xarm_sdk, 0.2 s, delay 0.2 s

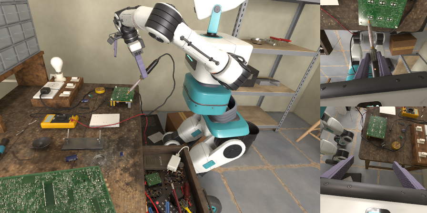R 461 -306 165, 2 59 -81, 100 2 3, 126. L 358 -13 165, -36 -8 -93, 21 -98 0, 24. Base. Camera 384 824 486, -12 -85 -51, -99 9 9
right.set_servo_cartesian([460.6, -306.2, 165.0, 177.8, -36.2, 92.3])
right.set_gripper_position(834)
left.set_servo_cartesian([358.5, -13.0, 165.1, -179.9, 21.4, 12.4])
left.set_gripper_position(160)
base.move(0.0, 0.0, 0.0)

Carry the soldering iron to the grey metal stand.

right.set_servo_cartesian([512.2, -240.1, 150.2, 166.5, -20.7, 114.0])
right.set_gripper_position(376)
left.set_servo_cartesian([407.0, 41.5, 160.7, -183.4, 9.1, 9.8])
left.set_gripper_position(81)
base.move(-0.1, 0.0, 0.0)
